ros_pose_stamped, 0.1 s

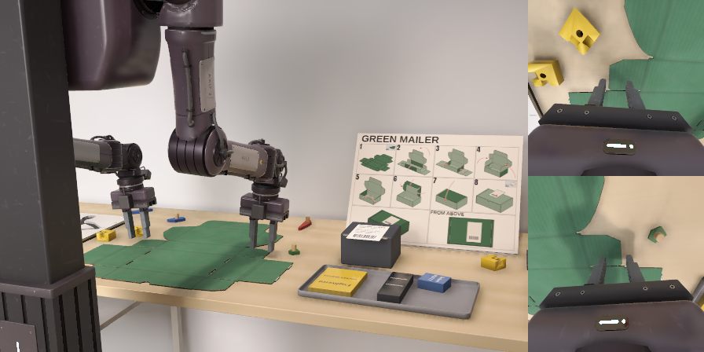R 459 -177 29, 0 10 -99, 0 -99 -10, 36. L 460 178 31, 0 -10 -100, 0 -100 10, 36. Base. Camera -894 -745 492, 91 37 -19, 37 -93 -3
right_pose: {position: {x: 0.4588, y: -0.1771, z: 0.0295}, orientation: {x: -0.999, y: 0.001, z: 0.001, w: 0.051}}
right_gripper: {position: 0.0359}
left_pose: {position: {x: 0.4600, y: 0.1777, z: 0.0306}, orientation: {x: 0.999, y: 0.000, z: 0.001, w: 0.050}}
left_gripper: {position: 0.0362}
base: {forward: 0.0000, left: 0.0000, turn_left: 0.000}

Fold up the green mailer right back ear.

right_pose: {position: {x: 0.4619, y: -0.1761, z: 0.0127}, orientation: {x: -0.999, y: 0.001, z: 0.001, w: 0.051}}
left_pose: {position: {x: 0.4621, y: 0.1757, z: 0.0138}, orientation: {x: 0.999, y: 0.000, z: 0.001, w: 0.050}}
base: {forward: -0.0002, left: -0.0001, turn_left: 0.000}
